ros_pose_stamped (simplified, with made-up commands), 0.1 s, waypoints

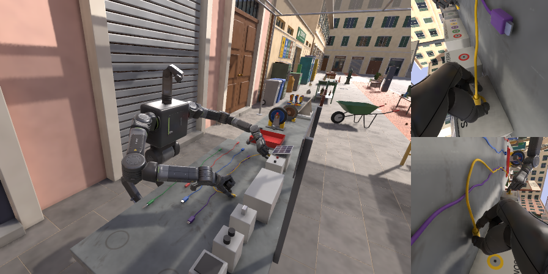R 567 -144 17, 65 23 -72, -33 94 0, 0, tips 14 36 124, 19 58 126, 6 44 67, -10 40 59, -21 40 54. L 620 344 43, 83 -1 -56, 2 100 0, 13, tips 15 -27 124, 15 -68 126, 7 -43 74, -10 -40 66, -21 -39 59. Base. Camera 855 -922 653, -47 80 -38, 85 53 5
right_pose: {position: {x: 0.5674, y: -0.1436, z: 0.0165}, orientation: {x: -0.157, y: 0.915, z: 0.061, w: 0.366}}
right_gripper: {position: 0.0000}
right_thumb: {thumb_x: 0.0136, thumb_y: 0.0360, thumb_z: 0.1240}
right_index: {index_x: 0.0192, index_y: 0.0582, index_z: 0.1262}
right_middle: {middle_x: 0.0062, middle_y: 0.0438, middle_z: 0.0666}
right_ring: {ring_x: -0.0095, ring_y: 0.0401, ring_z: 0.0590}
right_little: {little_x: -0.0210, little_y: 0.0396, little_z: 0.0535}
left_pose: {position: {x: 0.6202, y: 0.3436, z: 0.0426}, orientation: {x: 0.008, y: 0.882, z: -0.003, w: 0.471}}
left_gripper: {position: 0.0134}
left_thumb: {thumb_x: 0.0153, thumb_y: -0.0269, thumb_z: 0.1239}
left_index: {index_x: 0.0151, index_y: -0.0676, index_z: 0.1256}
left_middle: {middle_x: 0.0067, middle_y: -0.0431, middle_z: 0.0737}
left_ring: {ring_x: -0.0098, ring_y: -0.0405, ring_z: 0.0662}
left_little: {little_x: -0.0213, little_y: -0.0387, little_z: 0.0594}
base: {forward: 0.0000, left: 0.0000, turn_left: 0.000}

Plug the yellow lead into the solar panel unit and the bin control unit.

right_pose: {position: {x: 0.5656, y: -0.1445, z: 0.0387}, orientation: {x: -0.153, y: 0.917, z: 0.056, w: 0.364}}
right_thumb: {thumb_x: 0.0182, thumb_y: 0.0540, thumb_z: 0.1170}
right_index: {index_x: 0.0186, index_y: 0.0401, index_z: 0.1186}
right_middle: {middle_x: 0.0062, middle_y: 0.0438, middle_z: 0.0639}
right_ring: {ring_x: -0.0096, ring_y: 0.0407, ring_z: 0.0577}
right_little: {little_x: -0.0209, little_y: 0.0403, little_z: 0.0517}
left_pose: {position: {x: 0.6201, y: 0.3428, z: 0.0431}, orientation: {x: 0.008, y: 0.880, z: -0.003, w: 0.475}}
left_gripper: {position: 0.0141}
left_thumb: {thumb_x: 0.0155, thumb_y: -0.0271, thumb_z: 0.1239}
left_index: {index_x: 0.0151, index_y: -0.0678, index_z: 0.1259}
left_middle: {middle_x: 0.0066, middle_y: -0.0434, middle_z: 0.0736}
left_ring: {ring_x: -0.0098, ring_y: -0.0406, ring_z: 0.0662}
left_little: {little_x: -0.0213, little_y: -0.0389, little_z: 0.0598}
base: {forward: 0.0003, left: 0.0000, turn_left: -0.001}
